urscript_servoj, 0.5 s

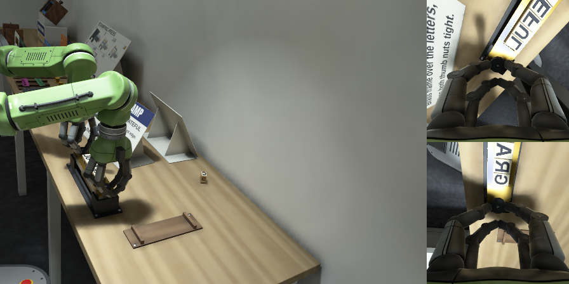R joints -10 -18 39 85 130 135 110, 420 -139 73, 0 0 -100, 87 49 0, 20, tips 18 -17 145, 18 19 146, -18 5 145, -18 -5 145. L joints -28 -36 46 95 132 131 -145, 319 71 72, 0 0 -100, -57 -82 0, 21, tips 20 17 146, 18 -19 146, -18 -4 146, -18 5 146. Torso joints 792. Base. Camera 442 -907 600, 25 87 -43, 97 -19 18
servoj([-0.1701, -0.3128, 0.6774, 1.4879, 2.2641, 2.3552, 1.9198]) # right
rq_move(214) # right
set_thumb([0.018, -0.017, 0.145]) # right
set_index([0.018, 0.019, 0.146]) # right
set_middle([-0.018, 0.005, 0.145]) # right
set_ring([-0.018, -0.005, 0.145]) # right
servoj([-0.4873, -0.6277, 0.7960, 1.6528, 2.3061, 2.2933, -2.5240]) # left
rq_move(213) # left
set_thumb([0.020, 0.017, 0.146]) # left
set_index([0.018, -0.019, 0.146]) # left
set_middle([-0.018, -0.004, 0.146]) # left
set_ring([-0.018, 0.005, 0.146]) # left
set_torso([0.792])
set_base([0.000, 0.000, 0.0000])

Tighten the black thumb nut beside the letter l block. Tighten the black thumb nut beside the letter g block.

servoj([-0.1699, -0.3112, 0.6395, 1.5360, 2.2448, 2.3744, 2.1779]) # right
rq_move(247) # right
set_thumb([0.018, 0.009, 0.132]) # right
set_index([0.018, -0.018, 0.125]) # right
set_middle([-0.018, -0.029, 0.121]) # right
set_ring([-0.018, 0.029, 0.121]) # right
servoj([-0.4667, -0.6548, 0.8468, 1.6175, 2.3171, 2.2770, -2.8303]) # left
rq_move(245) # left
set_thumb([0.019, -0.008, 0.132]) # left
set_index([0.018, 0.018, 0.124]) # left
set_middle([-0.018, 0.033, 0.118]) # left
set_ring([-0.018, -0.032, 0.119]) # left
set_base([0.000, 0.000, -0.0002])
